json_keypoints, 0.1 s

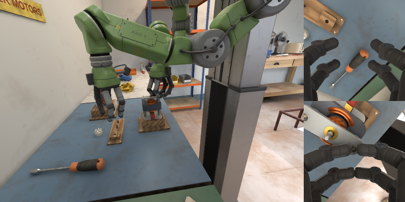R 219 28 962, 0 0 -100, -81 -59 0, 6, tips 18 -11 130, 18 10 130, -18 7 129, -18 -7 129. L 411 175 981, 0 0 -100, -54 84 0, 45, tips 18 30 146, 18 -31 147, -18 -30 146, -18 30 147. Base. Camera 311 593 1174, -8 -93 -37, -99 11 -6
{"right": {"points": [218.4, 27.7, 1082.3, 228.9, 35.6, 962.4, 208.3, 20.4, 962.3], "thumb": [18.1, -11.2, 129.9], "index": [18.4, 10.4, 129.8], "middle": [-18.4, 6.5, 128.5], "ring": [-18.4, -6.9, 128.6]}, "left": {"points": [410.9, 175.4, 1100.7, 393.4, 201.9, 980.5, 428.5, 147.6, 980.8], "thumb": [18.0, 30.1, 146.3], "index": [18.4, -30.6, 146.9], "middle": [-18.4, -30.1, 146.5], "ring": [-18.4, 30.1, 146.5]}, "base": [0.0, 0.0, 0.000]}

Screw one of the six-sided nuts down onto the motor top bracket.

{"right": {"points": [220.6, 28.0, 1082.0, 232.3, 35.2, 962.1, 209.0, 21.4, 962.0], "thumb": [18.1, -12.2, 129.9], "index": [18.4, 11.3, 129.8], "middle": [-18.4, 7.5, 128.5], "ring": [-18.4, -7.9, 128.6]}, "left": {"points": [411.0, 175.1, 1100.6, 393.5, 201.7, 980.5, 428.5, 147.5, 980.8], "thumb": [18.0, 29.3, 146.7], "index": [18.4, -29.9, 146.8], "middle": [-18.4, -29.4, 146.8], "ring": [-18.4, 30.2, 146.5]}, "base": [0.2, 0.0, 0.000]}
